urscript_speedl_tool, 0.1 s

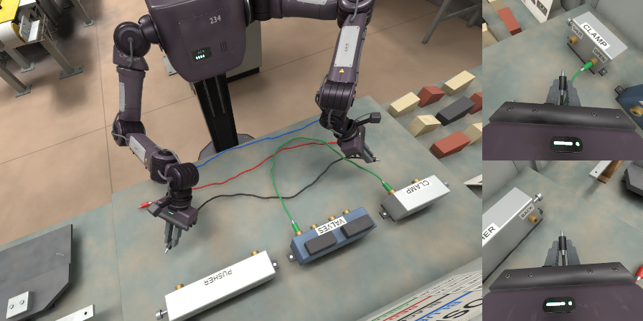R -275 685 180, -32 75 -59, -89 -3 45, 14. L 343 685 429, 64 73 -24, -32 -3 -95, 13. Base. Camera 783, -9 84 54, 99 10 0

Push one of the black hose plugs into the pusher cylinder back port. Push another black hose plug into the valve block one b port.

speedl(in_tool([0.015, -0.001, 0.007, 0.37, 0.06, -0.51]), a=5) # right
rq_move(255) # right
speedl(in_tool([-0.062, 0.136, -0.067, -0.54, 0.01, 0.44]), a=5) # left
rq_move(254) # left
set_base([0.000, 0.000, 0.00])
